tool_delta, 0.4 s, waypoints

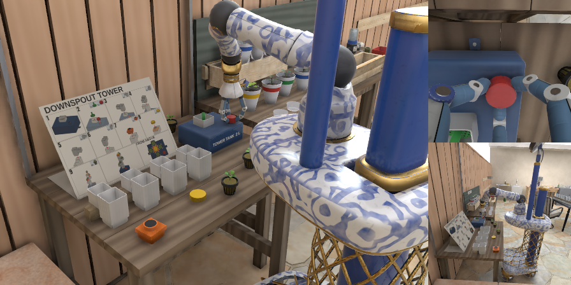R 68 614 1454, 1 100 1, 30 0 -95, 30, tips 0 -21 145, 21 12 145, -20 12 145. Base. Camera 710, 0 45 90, 100 0 0

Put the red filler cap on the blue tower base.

R500500500500500503499t500499500i501501501m499500501 B500500500
